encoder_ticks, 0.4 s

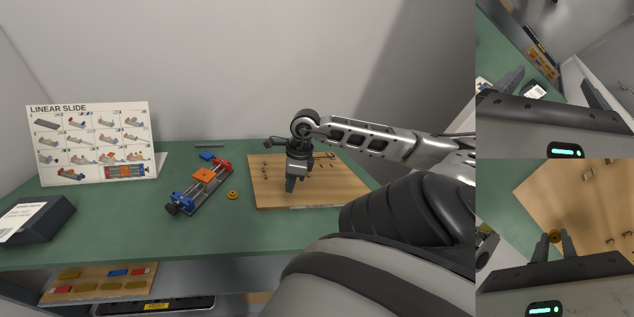R joints 112 109 -113 129 -97 94 -10, 255 -425 79, -1 -1 -100, 52 -86 0, 24. L joints -35 134 52 96 125 -93 38, 420 262 301, 0 0 -100, 0 100 0, 110. Torso joints 436. Base. Head -43 36. Camera 104 -60 445, 59 -55 -59, -68 -73 0
3325,3284,767,3514,950,3116,1937,24,1649,3569,2645,3138,3471,984,2484,110,436,0,0,2048,1559,2457

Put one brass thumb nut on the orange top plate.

3316,3041,756,3473,1020,3047,2312,0,1649,3569,2645,3138,3472,984,2484,110,436,0,0,2048,1560,2457
